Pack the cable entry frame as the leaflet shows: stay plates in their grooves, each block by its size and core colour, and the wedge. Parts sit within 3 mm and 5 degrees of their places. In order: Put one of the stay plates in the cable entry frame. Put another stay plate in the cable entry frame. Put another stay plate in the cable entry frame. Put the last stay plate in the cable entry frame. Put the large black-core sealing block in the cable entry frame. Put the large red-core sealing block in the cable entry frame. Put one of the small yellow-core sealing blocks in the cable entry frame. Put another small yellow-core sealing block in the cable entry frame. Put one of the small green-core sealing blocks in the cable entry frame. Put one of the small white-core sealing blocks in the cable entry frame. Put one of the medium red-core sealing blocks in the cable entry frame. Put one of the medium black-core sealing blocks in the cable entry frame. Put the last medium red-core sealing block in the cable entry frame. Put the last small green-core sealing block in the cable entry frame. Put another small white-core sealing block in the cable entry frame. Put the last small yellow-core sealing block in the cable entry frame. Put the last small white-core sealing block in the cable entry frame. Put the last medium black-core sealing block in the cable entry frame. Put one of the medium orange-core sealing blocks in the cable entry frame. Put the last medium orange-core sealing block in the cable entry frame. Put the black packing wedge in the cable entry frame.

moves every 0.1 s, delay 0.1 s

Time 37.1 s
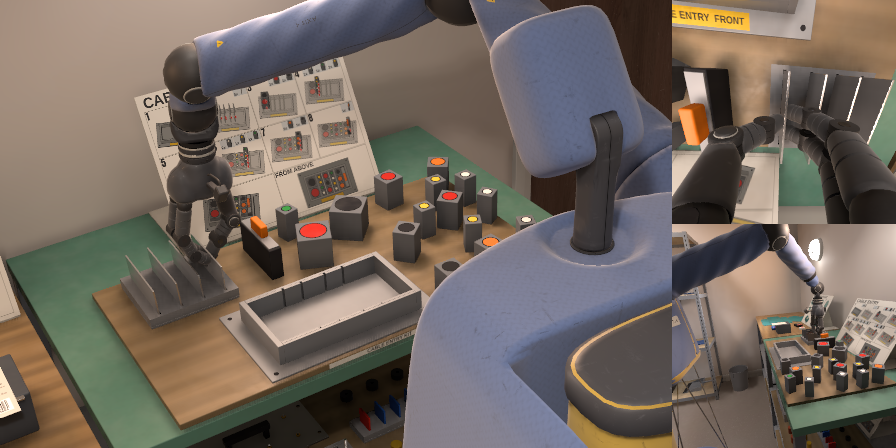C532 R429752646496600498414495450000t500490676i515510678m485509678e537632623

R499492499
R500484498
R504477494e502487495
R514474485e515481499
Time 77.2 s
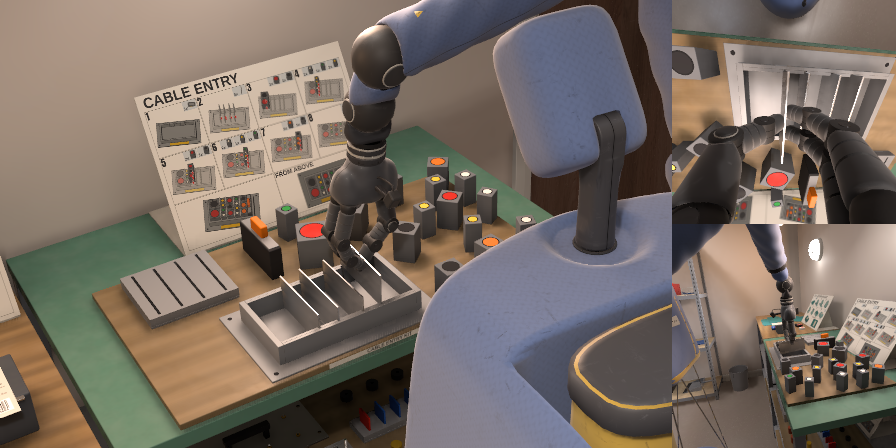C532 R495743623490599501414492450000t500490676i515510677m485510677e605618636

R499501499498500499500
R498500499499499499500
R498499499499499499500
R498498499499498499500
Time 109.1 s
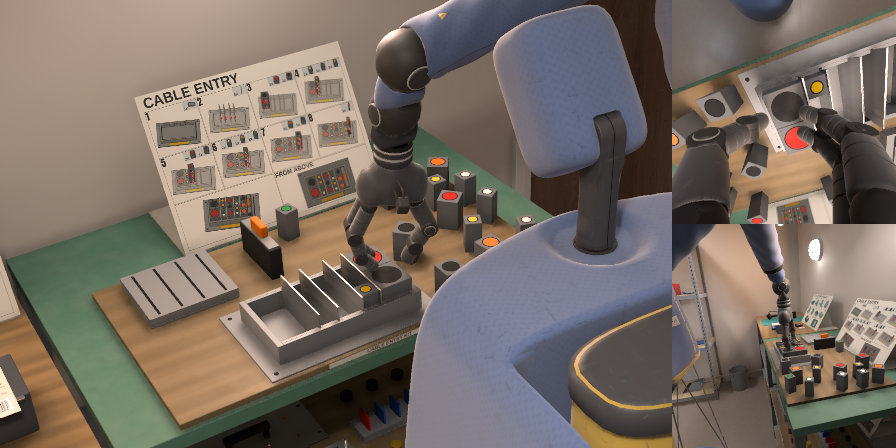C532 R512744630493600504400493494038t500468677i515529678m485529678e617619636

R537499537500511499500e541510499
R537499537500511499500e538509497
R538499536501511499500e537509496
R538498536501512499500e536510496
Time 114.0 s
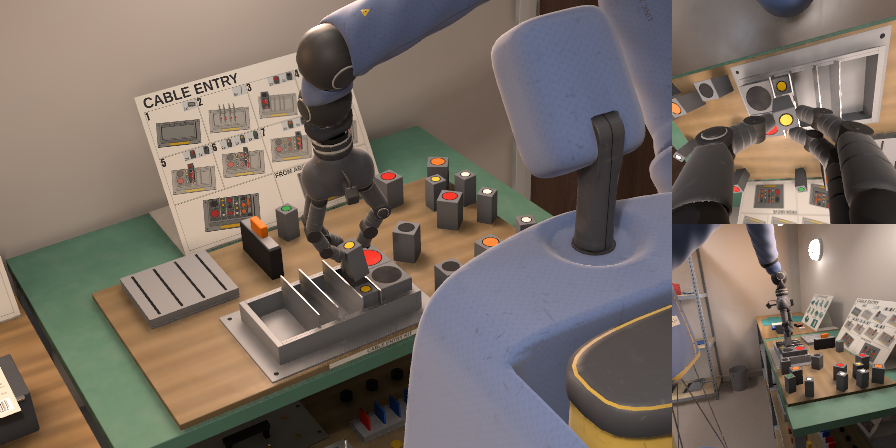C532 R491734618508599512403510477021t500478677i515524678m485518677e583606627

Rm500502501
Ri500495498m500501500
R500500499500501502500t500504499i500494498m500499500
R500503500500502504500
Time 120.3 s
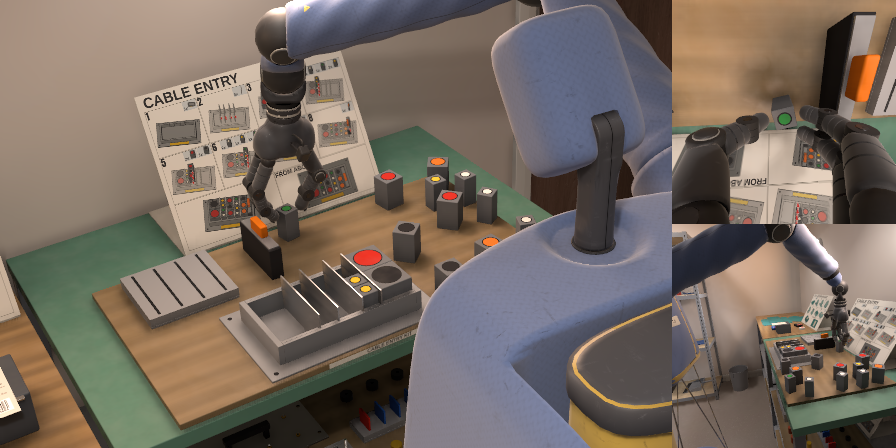C532 R462752680493600502409494458038t500469677i515529678m485529678e566632637

hold
Rt500506500i500495500m500495500
hold
Rt500506500m500495500
Rt500505500i500495500m500495500
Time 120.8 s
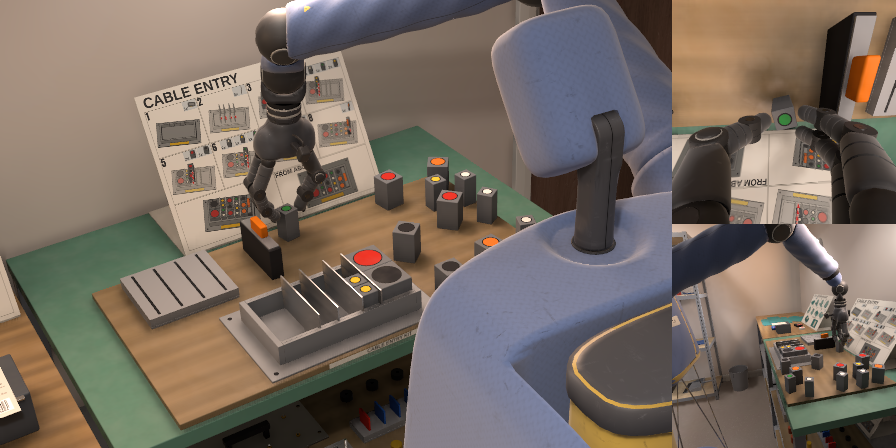C532 R462752680493600502409494458028t500474677i515525678m485525678e566632637

Rt500503499i500499500m500498500
Rt500508497i500494498m500494498
Rt500513495i500491497m500491497
Rt500511496i500490497
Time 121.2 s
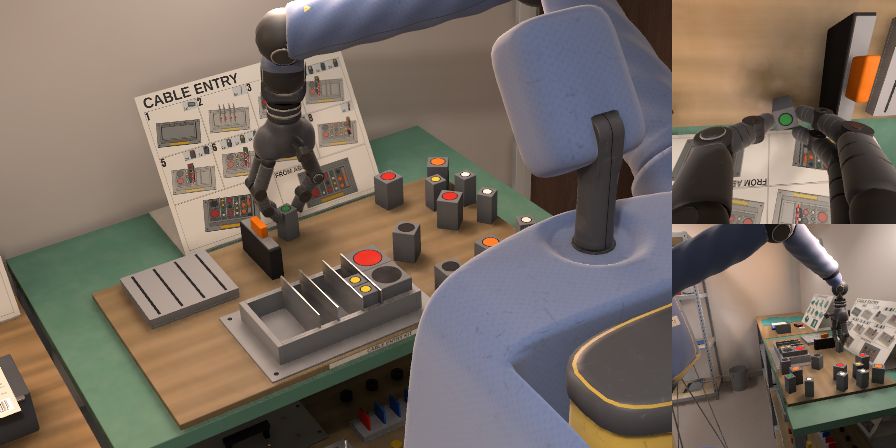C532 R462752680493600502409494458021t500478676i515524678m485520677e566632637

R500497499i500489497
R500495499t500508498i500490498m500499500
R500489498t500507498i500491498
R500480496t500503499i500494498m500503501
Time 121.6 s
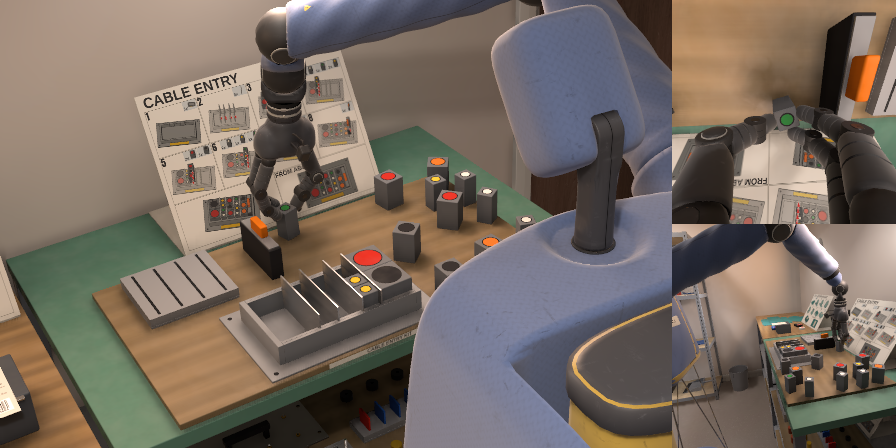C532 R462751680493600502409494458018t500480676i515524678m485516676e566631636

R503471489501501499500t500502499i500494498m500503501e503484493
R508464479501503498500m500503501e508477491
R513465467501504497500e513475491
R518474458502504497500i500493498m500499500e516477492
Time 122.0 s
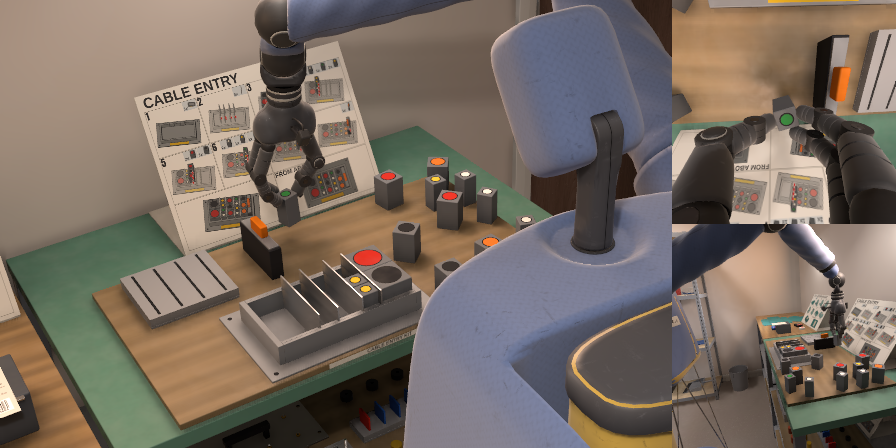C532 R465737672494600504408496462021t500479676i515524678m485519677e571620633

R520486452502505496500t500504499e516483494
R521494449502505496500i500492498e513488496
R520497449502505496500t500505499e511490497
R521499449501506496500i500493498e508492497
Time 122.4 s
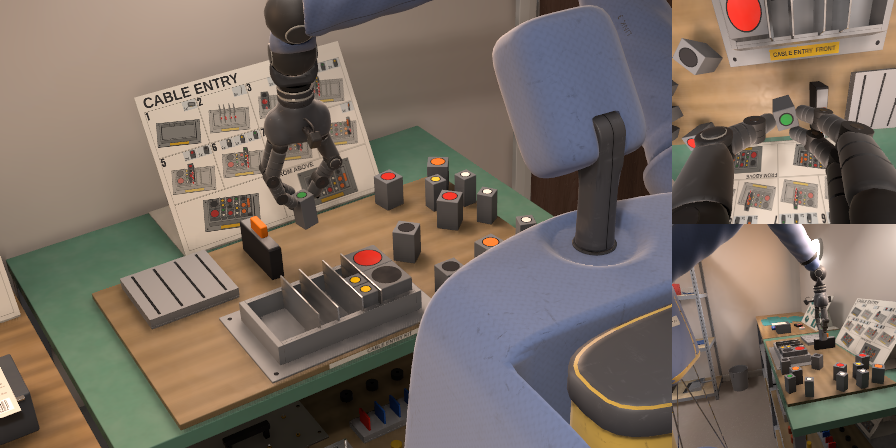C532 R474733654499600508405502467020t500478676i515524678m485518677e579613630

R521499449501506496500t500504499i500494499e505492496
R521500450501505495500t500503499i500495499e503493496
R518500455501504496500t500502499m500501500e500494496
R514500465501504497500i500496498e499496497
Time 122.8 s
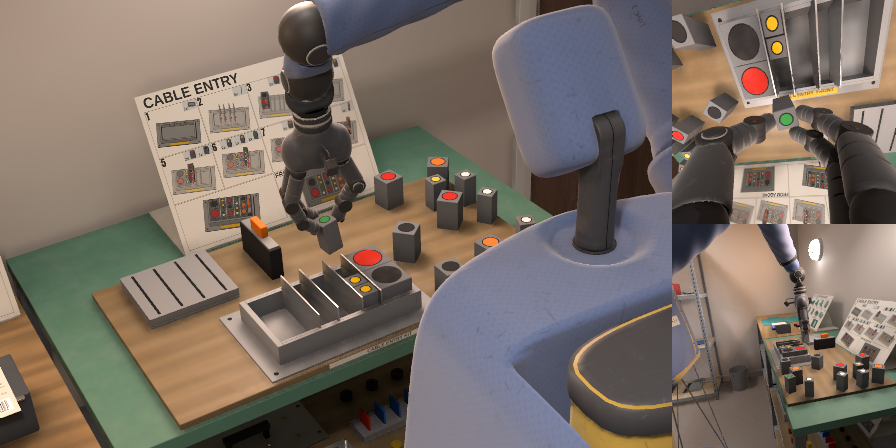C532 R484733631505599512403508476021t500478676i515524678m485518677e582608628

R508500478t500501500i500496499m500502501
R503500490
Rt500503499i500495499m500501500
R499499499499500499500
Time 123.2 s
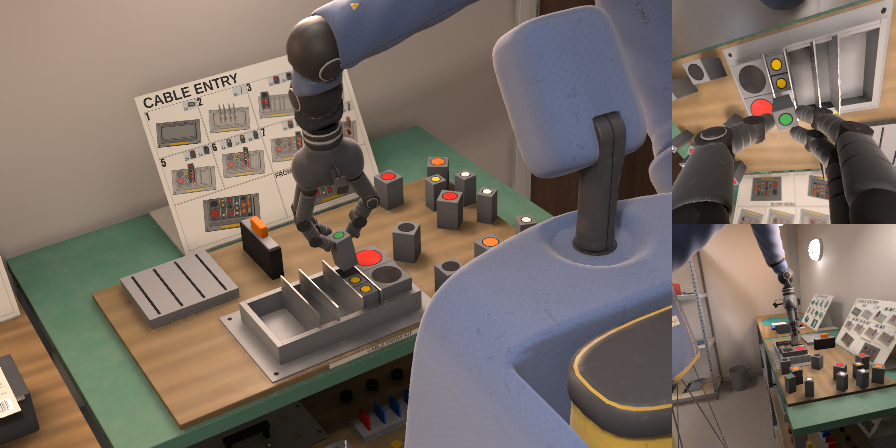C532 R487733626507599512403509478022t500477677i515523678m485520678e582607627

Ri500496499m500499500
hold
hold
R500499498
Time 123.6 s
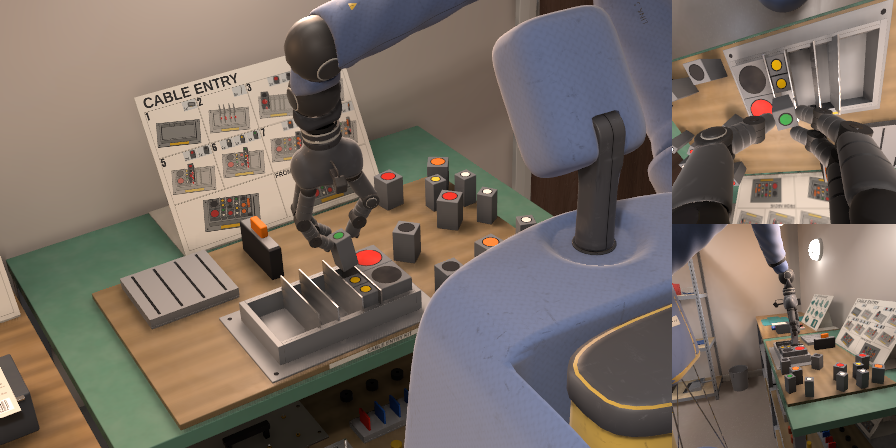C532 R487733626507599511403510478021t500477677i515523678m485519678e581607627

R500499498
R500498498t500502500i500497499m500501500
R500498498
hold
Rm500501500
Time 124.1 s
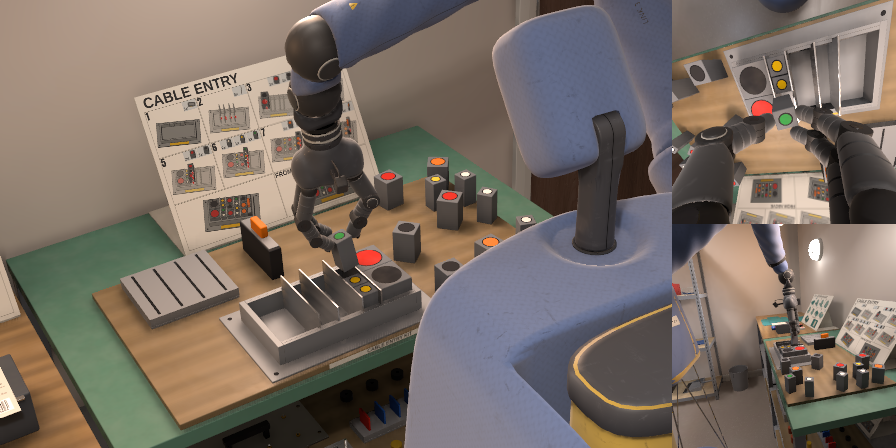C532 R487733626507599511403510478022t500477677i515524678m485520678e582607627

R499499498501500500500t500502499i500498499
R499501498502501501500
R499502497502501501500
R499503497
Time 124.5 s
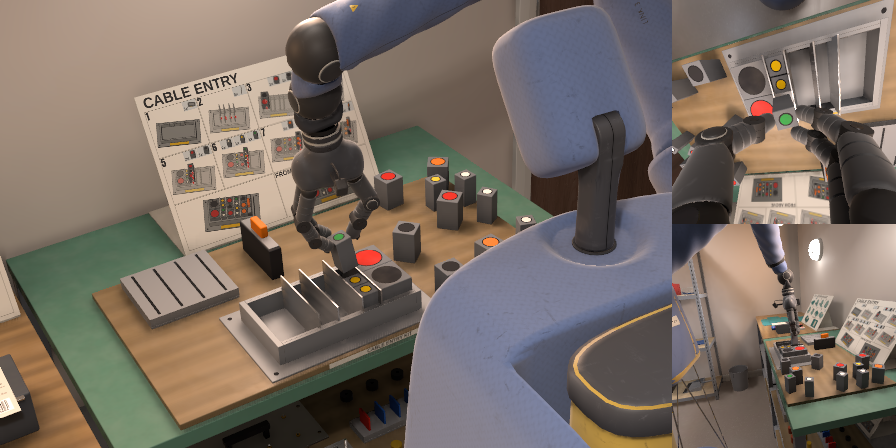C532 R487734626507599513403509479022t500477677i515524678m485520678e581608628

R499503497t500503499i500496499m500499500
R498502497i500495499
R497501497500500501500
R500502499498500505500
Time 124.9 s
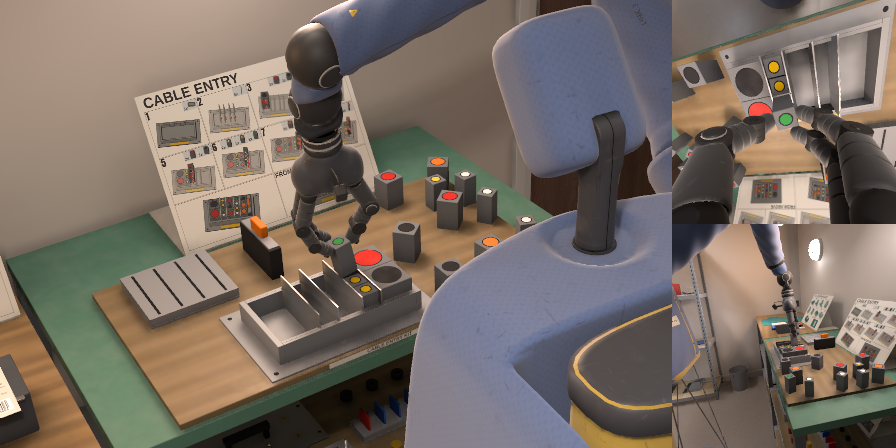C532 R486736625506599513403509479022t500477677i515524678m485520678e581609628

R505505502496500508500i500496499
R508510504495500509500
R507515503495500509500t500502499i500497499e535522516
R503516500497500506500m500501500
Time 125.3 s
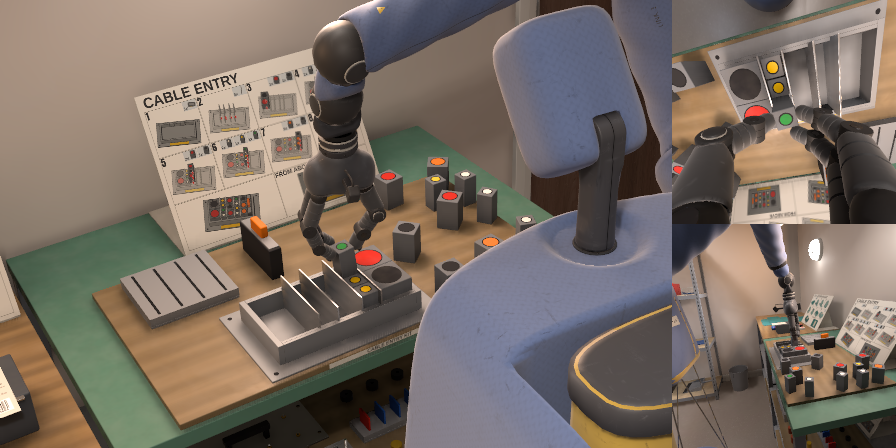C532 R488740626494600506402495479022t500477677i515524678m485520678e595616635

R501514497t500502500
R500510496
R501505496t500503499i500496499m500499500
R501503498m500499500
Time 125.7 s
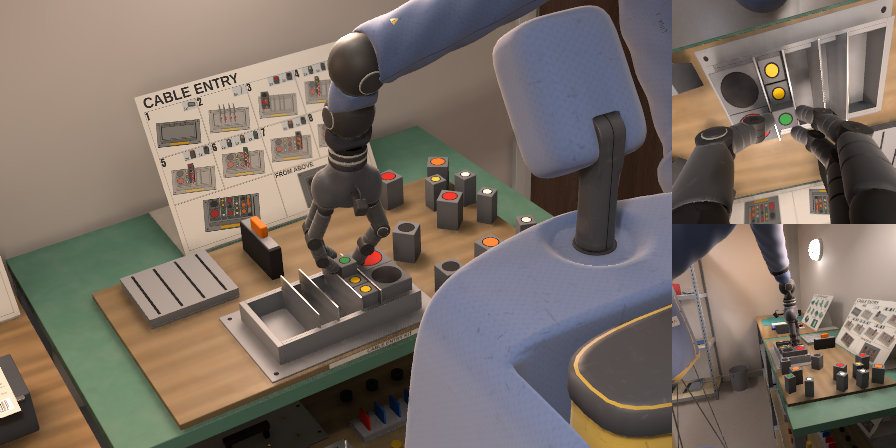C532 R489746625492600506403493479022t500477677i515524678m485520678e596620637

R500503499t500502499i500497499
Rm500501500
hold
hold
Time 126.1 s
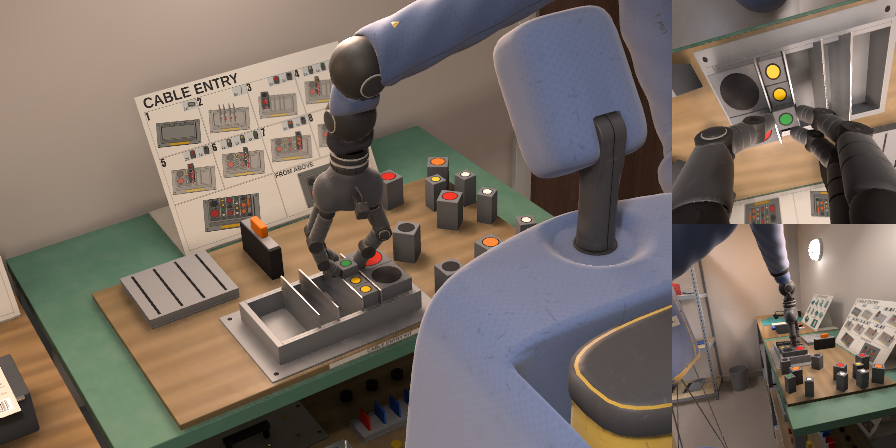C532 R489746626492600506403493479022t500477677i515524678m485520678e596620637

Ri500496499m500499500
hold
Rt500501500i500499500m500499500
Rt500499500i500501500m500501500
Rt500498500i500502500m500503500
Rt500496500i500503500m500505500
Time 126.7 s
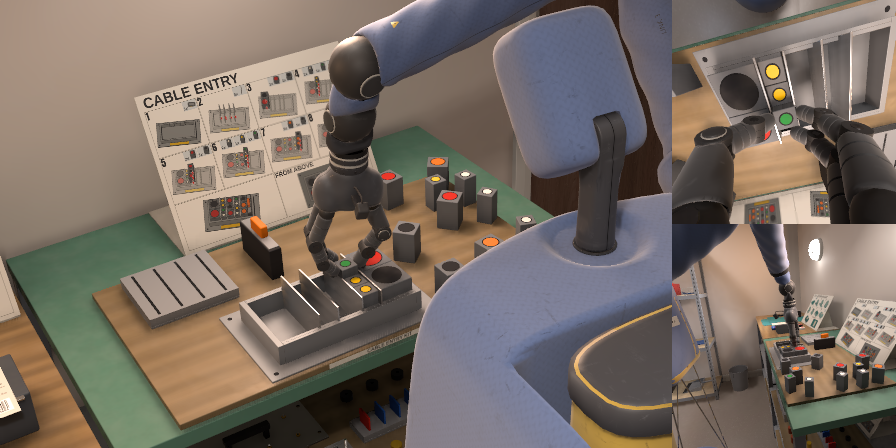C532 R489746626492600506403493479024t500477677i515525679m485521678e596620637

Rt500495500i500505500m500506500
Rt500492500i500503500m500507500
Rt500493500
Rt500494500
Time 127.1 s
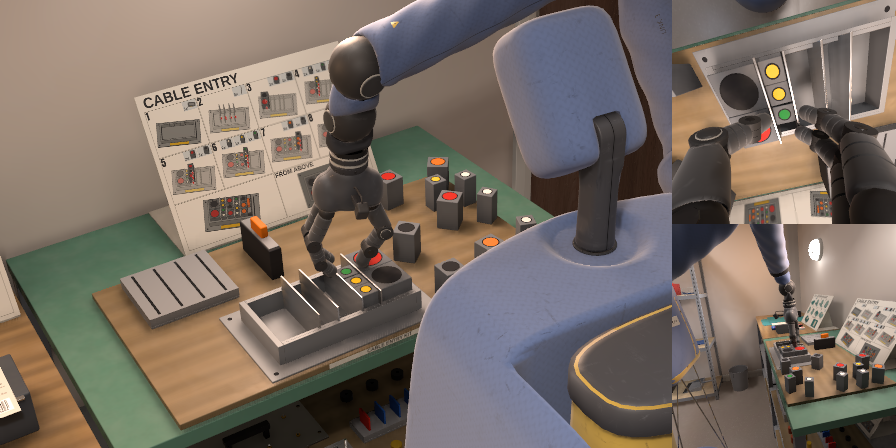C532 R489746626492600505403493479036t500470676i515529679m485528678e596620637

hold
hold
hold
R508496502500501500500
R518493507500502500500
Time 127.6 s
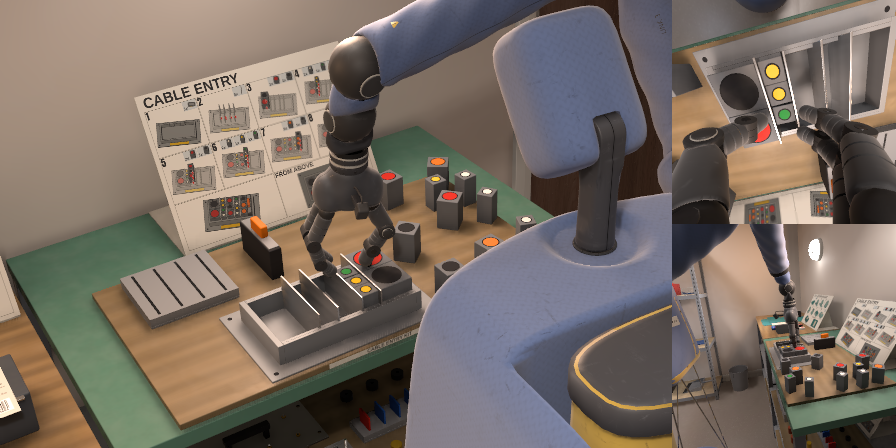C532 R490746626492600506402494479040t500467676i515529679m485529678e597620637

R531493512500504500500t500501500e534498500
R539494515500505500500t500502500e541500500
R543496516500506500500e546504500
R545498518499506500500e545506498
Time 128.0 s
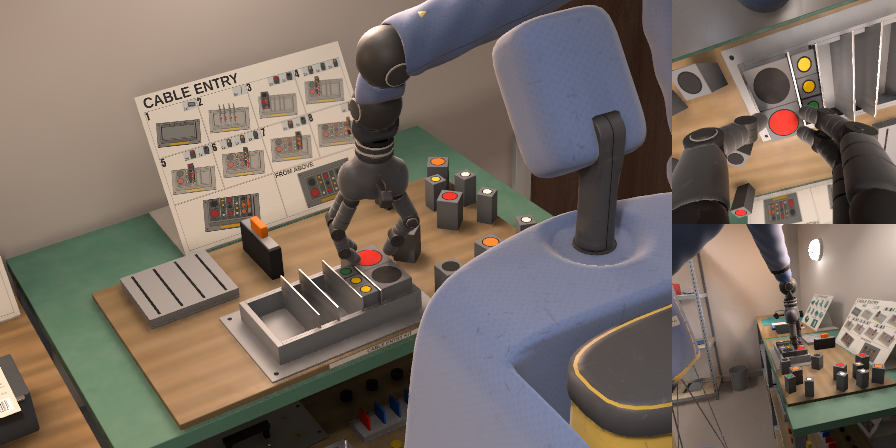C532 R504744632492600506401493485038t500468676i515529679m485529678e615620637

R545499518499506499500
R545498518500507499500
R545499518500507499500e545508494
R546498518500506499500e545508492
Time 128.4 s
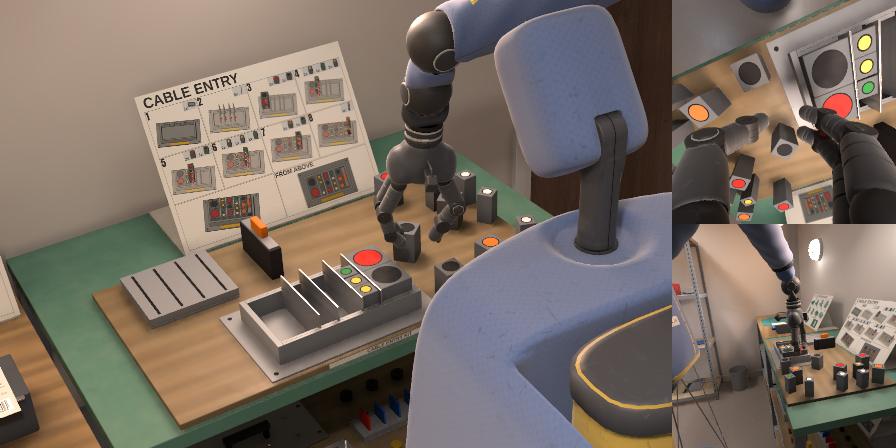C532 R526744642493600505400493496038t500469676i515529679m485529678e635623635

R545498517500506499500e544510492
R545499518500507499500e543510491
R545499518500507499500e541510489
R545499518500506499500e541512488
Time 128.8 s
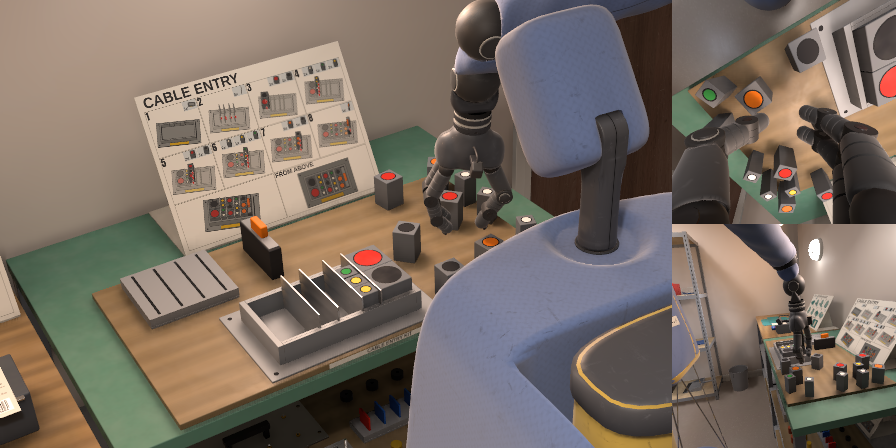C532 R544744650493600506400493505038t500469676i515529679m485529678e655627631

R544499517500506499500e539512487
R542500516500506499500e535513488
R532501512500505499500e527511491
R523502508500504499500
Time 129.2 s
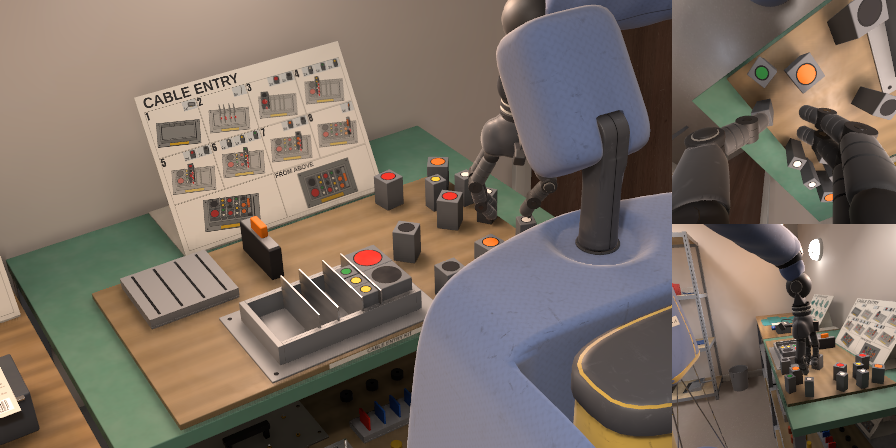C532 R563744658494600505401493514038t500469676i515529679m485529678e670632626

R511501504
hold
hold
hold
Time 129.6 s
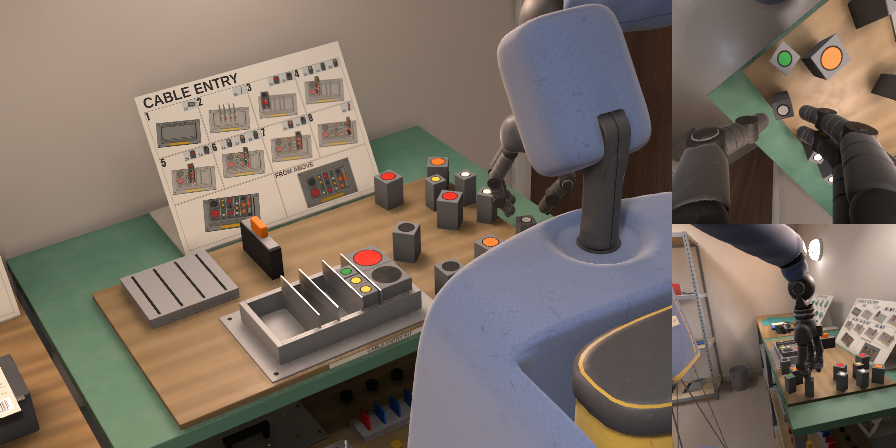C532 R567745660495600505401494516038t500469676i515529679m485529678e672633625

R500507497
R501516497
R501516498
R500510498
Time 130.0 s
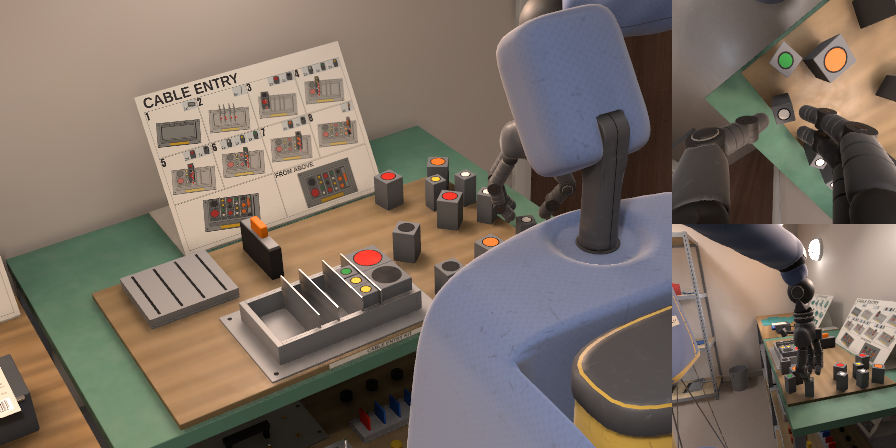C532 R567750659495600506401494516038t500469676i515529679m485529678e672635626

R499505498
hold
hold
hold
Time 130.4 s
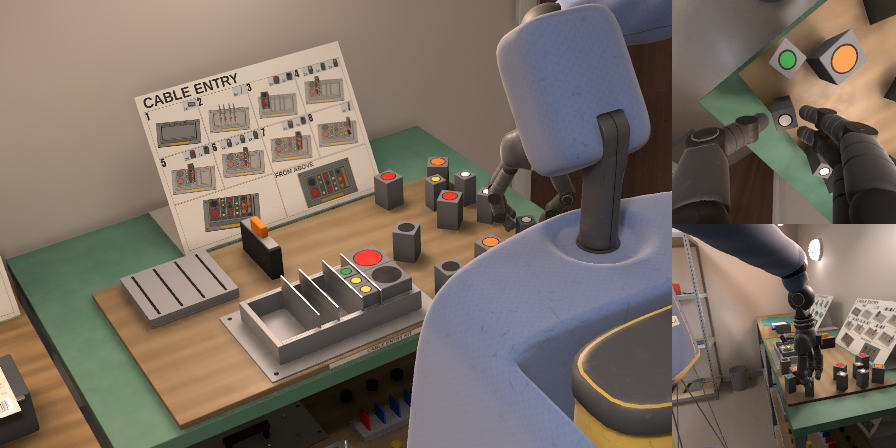C532 R567752659495600506401494516038t500469676i515529679m485529678e672636627

hold
Rt500503500i500495499m500496500
Rt500504500i500494499m500495500
Rt500504500
Rt500504500i500496500m500495500
Rt500504500i500497500
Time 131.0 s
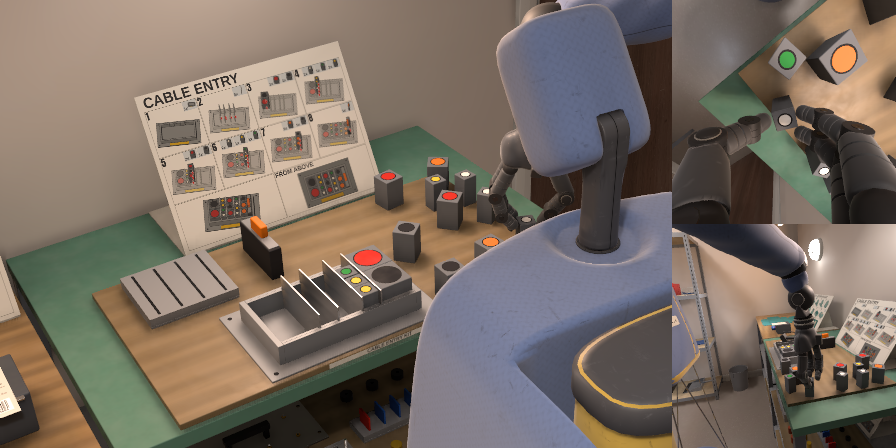C532 R567752659495600506401494516028t500473676i515523678m485524678e672636627

Rt500504500
Rt500506498i500495498m500495498
Rt500513495i500489496m500490496
Rt500515494i500486495m500489496
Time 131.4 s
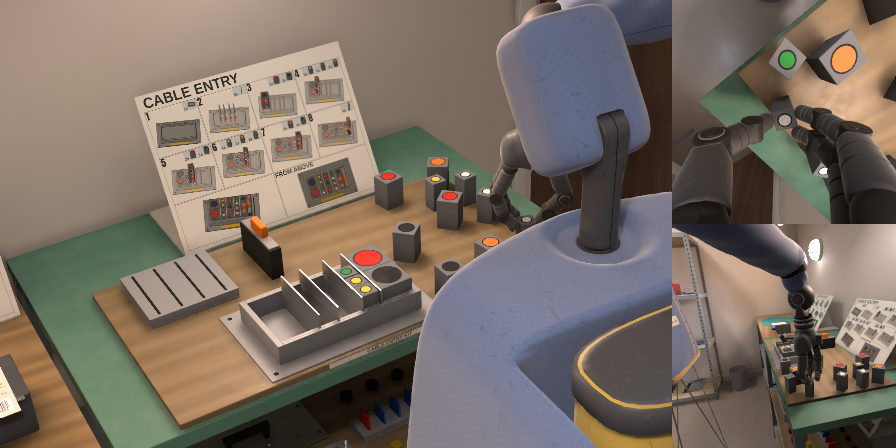C532 R567752659495600506401494516022t500476676i515522678m485519677e672636627

R500496498t500512496i500488496m500494498
R499493498i500486496m500497500
R498485498t500510497i500488497m500499501e500493496
R495477497500499500500t500505499i500492498m500503502e498488495
